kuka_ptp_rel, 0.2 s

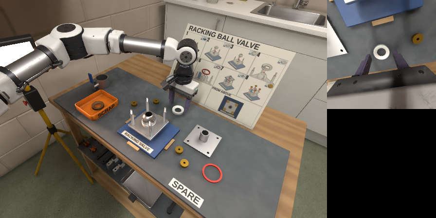R joints -11 97 93 82 82 89 117, 750 -293 44, 0 0 -100, 13 99 0, 59. Torso joints 508. Camera 263 -472 504, 65 33 -69, 49 -87 5

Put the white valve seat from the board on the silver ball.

PTP_REL {A1 -0.03, A2 -0.77, A3 0.71, A4 0.18, A5 0.67, A6 -0.84, A7 -0.09}
